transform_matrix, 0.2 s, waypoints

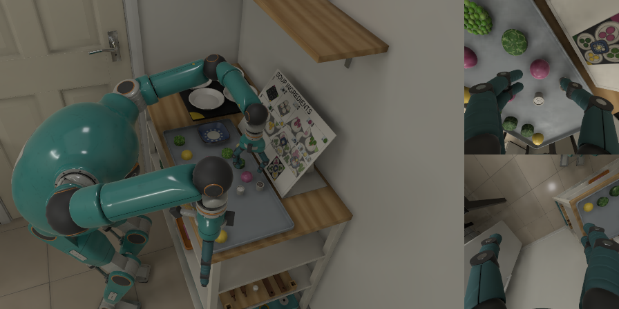R 469 -407 312, 0 0 -100, 0 100 0, 126, tips 0 -75 146, 12 74 147, -12 74 147. L 548 99 72, 0 -1 -100, 97 -25 0, 60, tips 0 40 146, 12 -38 147, -12 -38 147. Base. Camera 513 -860 1039, -2 72 -69, 99 10 7
right matrix: -1.000 0.001 0.004 0.469 0.001 1.000 0.004 -0.407 -0.004 0.004 -1.000 0.312; gripper: 0.126; thumb: 0.000 -0.075 0.146; index: 0.012 0.074 0.147; middle: -0.012 0.074 0.147
left matrix: 0.249 0.969 0.002 0.548 0.969 -0.249 -0.007 0.099 -0.006 0.004 -1.000 0.072; gripper: 0.060; thumb: 0.000 0.040 0.146; index: 0.012 -0.038 0.147; middle: -0.012 -0.038 0.147
base: 0.000 0.000 0.000

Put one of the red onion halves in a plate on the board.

right matrix: -1.000 0.001 0.001 0.469 0.001 1.000 0.000 -0.407 -0.001 0.000 -1.000 0.312
left matrix: 0.249 0.969 0.002 0.545 0.969 -0.249 -0.007 0.101 -0.007 0.004 -1.000 0.046; gripper: 0.061; thumb: 0.000 0.039 0.146; index: 0.012 -0.039 0.147; middle: -0.012 -0.039 0.147
